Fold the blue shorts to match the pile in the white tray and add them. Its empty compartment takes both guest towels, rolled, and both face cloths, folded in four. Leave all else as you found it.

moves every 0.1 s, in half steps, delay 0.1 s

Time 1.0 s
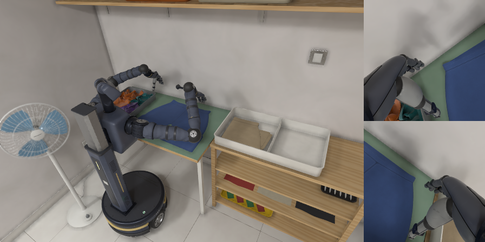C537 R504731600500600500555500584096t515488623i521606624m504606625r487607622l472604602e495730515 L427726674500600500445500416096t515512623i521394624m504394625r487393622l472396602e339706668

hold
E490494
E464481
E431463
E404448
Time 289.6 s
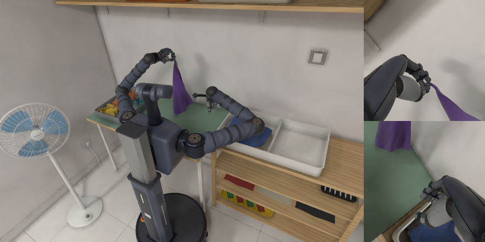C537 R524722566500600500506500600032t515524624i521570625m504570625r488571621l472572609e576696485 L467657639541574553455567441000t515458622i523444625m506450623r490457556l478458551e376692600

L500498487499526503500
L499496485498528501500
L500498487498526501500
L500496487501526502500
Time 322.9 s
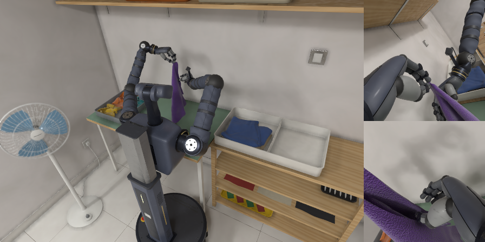C537 R478690627421531553555500583031t515524624i521570626m504570626r488570622l473573609e527645513 L469655621557581484422559522000t515458622i523444625m506450623r490457556l478458551e390693604

hold
hold
hold
hold
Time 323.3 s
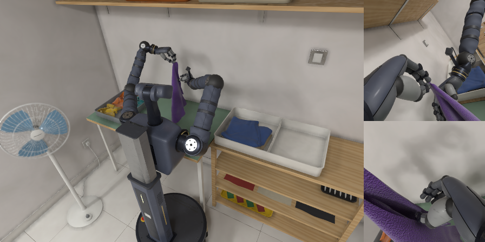C537 R478690627421531553555500583031t515524624i521570626m504570626r488570622l473573609e527645513 L469655621557581484422559522000t515458622i523444625m506450623r490457556l478458551e390693604

hold
hold
hold
hold
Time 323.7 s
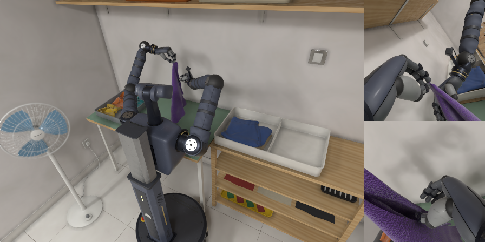C537 R478690627421531553555500583031t515524624i521570626m504570626r488570622l473573609e527645513 L469655621557581484422559522000t515458622i523444625m506450623r490457556l478458551e390693604

hold
hold
hold
hold
hold
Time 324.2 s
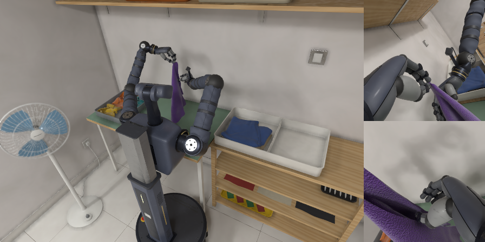C537 R478690627421531553555500583031t515524624i521570626m504570626r488570622l473573609e527645513 L469655621557581484422559522000t515458622i523444625m506450623r490457556l478458551e390693604

hold
hold
hold
hold
